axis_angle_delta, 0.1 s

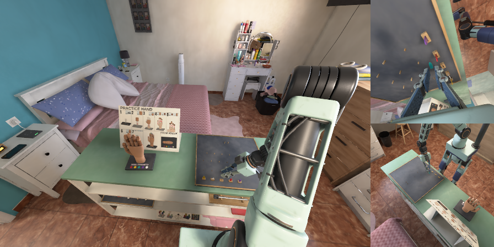R 394 -55 859, 13 48 -87, -97 25 0, 17. Base. Camera 5 142 1544, 76 6 -65, 8 -100 0

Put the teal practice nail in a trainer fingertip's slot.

position: 0.0 0.0 -0.3
base: 0.0 0.0 0.0
